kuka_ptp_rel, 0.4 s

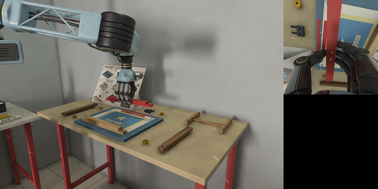R joints 44 100 79 108 77 -83 39, 669 87 117, 0 -1 -100, -89 -45 0, 24, tips 0 -24 175, 30 24 178, 0 24 177, -30 23 178. Torso joints 776. Camera 169 -948 433, 48 84 -25, 86 -50 -2

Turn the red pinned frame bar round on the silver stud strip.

PTP_REL {A1 0.93, A2 -2.21, A3 -2.16, A4 2.31, A5 0.96, A6 2.18, A7 -26.15}
GRIP(9.2)
